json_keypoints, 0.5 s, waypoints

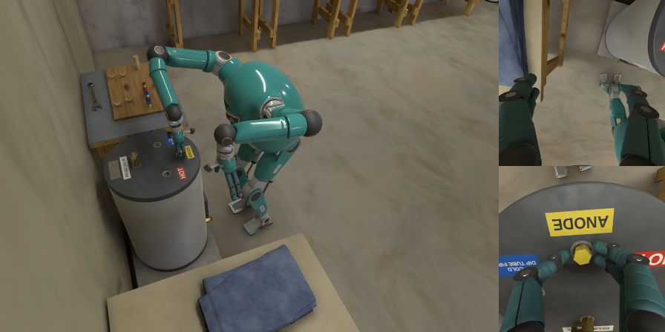R 439 -18 817, 0 0 -100, 19 98 0, 34, tips 0 -27 146, 12 24 146, -12 25 147. L 423 428 1029, 0 0 -100, 0 -100 0, 126, tips 0 75 145, 12 -74 147, -12 -74 147. Base. Camera 813 1166 2001, -38 -57 -73, -85 52 3
{"right": {"points": [438.0, -18.5, 936.7, 433.5, -44.9, 816.6, 443.6, 8.6, 816.8], "thumb": [0.0, -27.0, 145.6], "index": [11.5, 24.4, 146.2], "middle": [-11.5, 24.8, 146.6]}, "left": {"points": [423.3, 428.4, 1149.3, 423.4, 355.3, 1029.3, 423.4, 501.4, 1029.2], "thumb": [0.0, 75.1, 145.4], "index": [11.5, -74.1, 146.5], "middle": [-11.5, -74.1, 146.5]}, "base": [0.0, 0.0, 0.000]}

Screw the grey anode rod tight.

{"right": {"points": [440.0, -18.8, 935.6, 464.3, -33.6, 815.7, 417.9, -2.2, 815.5], "thumb": [0.0, -27.9, 145.8], "index": [11.5, 24.4, 146.1], "middle": [-11.5, 25.3, 146.4]}, "left": {"points": [423.7, 427.5, 1149.4, 423.7, 354.8, 1029.1, 423.8, 500.9, 1029.6]}, "base": [-0.1, 0.0, 0.000]}
